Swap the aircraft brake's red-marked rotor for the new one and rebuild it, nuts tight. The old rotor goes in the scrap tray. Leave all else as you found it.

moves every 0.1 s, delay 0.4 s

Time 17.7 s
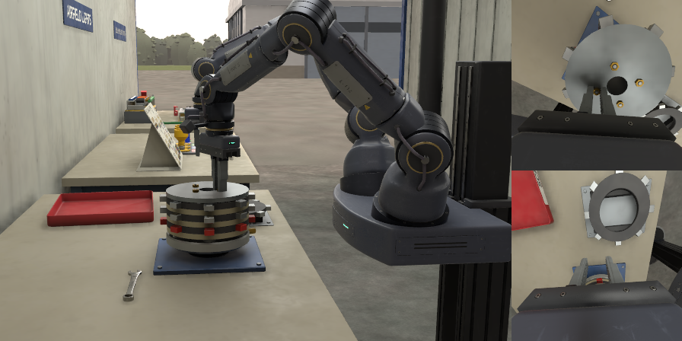C510 R466565669500600500600500510033e535472683 L479575600500600500437500578012e525482546

L502499499499442500500
L502499499499444500500
L502499500500442500500
L502499500500442500500
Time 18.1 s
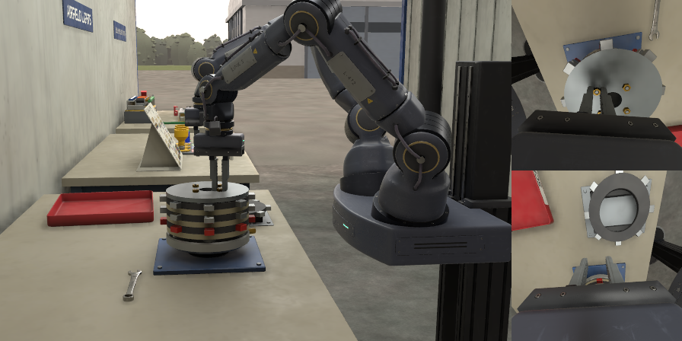C510 R466565669500600500600500510033e535472683 L479575600500600500400500503012e529479551

L502499500500444500500
L502499500500444500500
L502499500500444500500
L502499500500444500500
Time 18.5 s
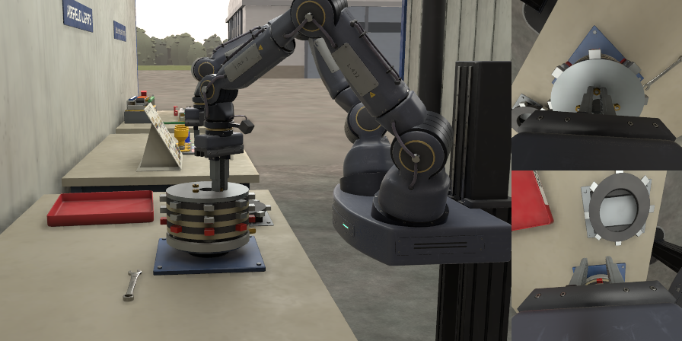C510 R466565669500600500600500510033e535472683 L479575600500600500435500424012e532475558

L502499500500444500500
L502499500500443500500e505499515
L502499500500443500500
L502499500500442500500
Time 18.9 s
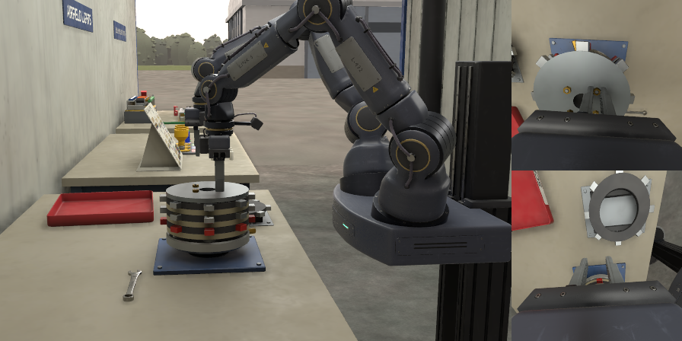C510 R466565669500600500600500510033e535472683 L479575600500600500516500401012e536473565

L502499500500443500500
L502499500500442500500
L502499500500442500500
L502499500500447500510
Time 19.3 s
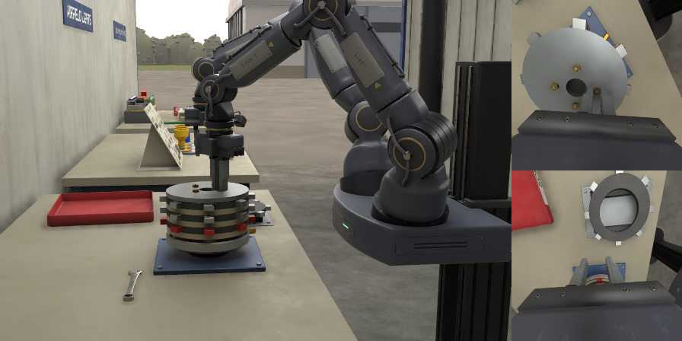C510 R466565669500600500600500510033e535472683 L479575600500600500586500448012e539473573

L501499500500468500507
L501499500500490500500
hold
hold
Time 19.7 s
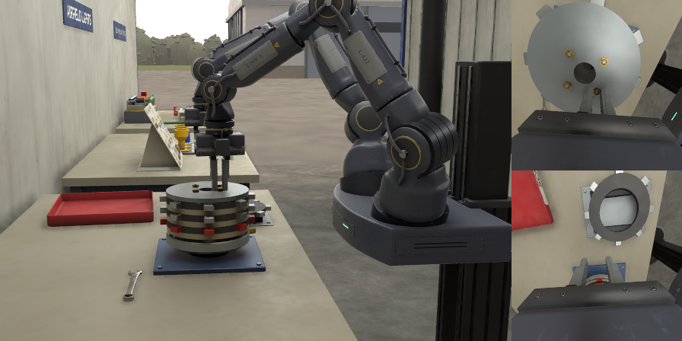C510 R466565669500600500600500510033e535472683 L479575600500600500594500533012e543473581

hold
hold
hold
L502500499500524500500
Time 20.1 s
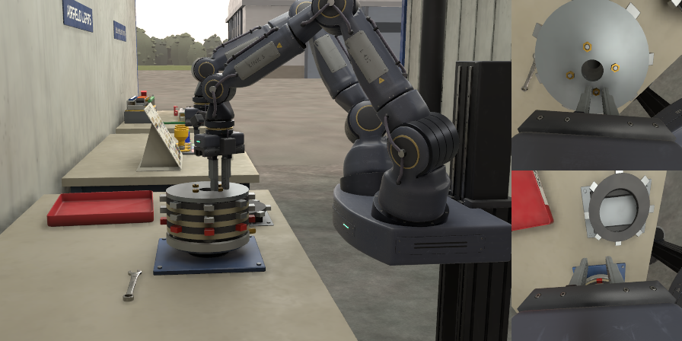C510 R466565669500600499600500510033e535472683 L479575600500600500581500559019e544474585

L502500499500548500500
L501499498500556500500
L501499499501558500500
L501499499501558500500
L501499499500557500500
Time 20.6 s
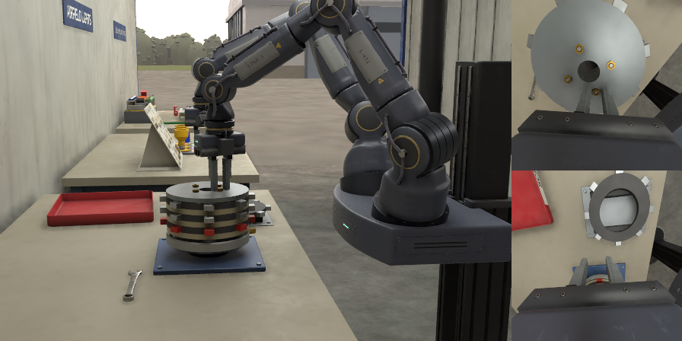C510 R466565669500600499600500510033e535472683 L480575600500600500593500537019e543473583

L501500499500558500500
L501499499500557500500
L501499499500556500500
L501500500500557500500
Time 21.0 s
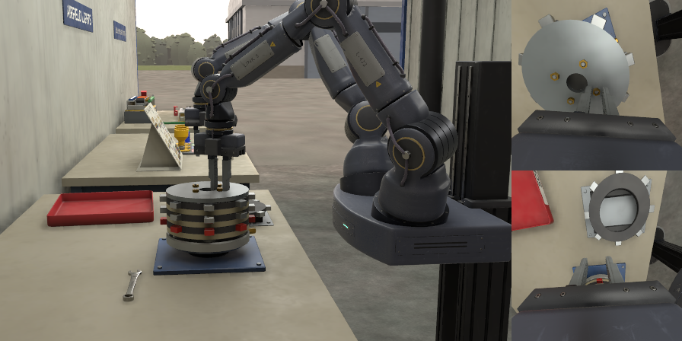C510 R466565669500600499600500510033e535472683 L479575600500600500588500452019e540472574

L501500500501557500500
L501499499500558500500
L502499499500557500500
L501499499500557500500
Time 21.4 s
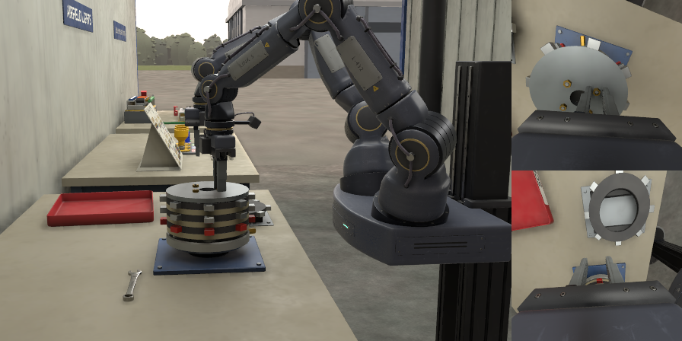C510 R466565669500600499600500510033e535472683 L479575600500600500520500402019e536473566

L501499499500557500500
L501500499500558500500
L501500499500557500500
L501500499500558500500
